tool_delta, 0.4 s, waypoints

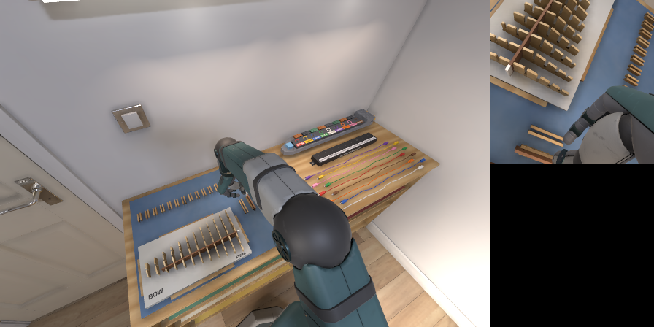R -20 628 399, 58 80 13, -80 59 -10, 4, tips 16 33 125, 16 61 125, 7 43 74. Base. Head 52 49. Camera 1562, 0 75 66, 100 0 0

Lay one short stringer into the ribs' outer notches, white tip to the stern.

R466485535501489467500t500500500i500500500m500500500
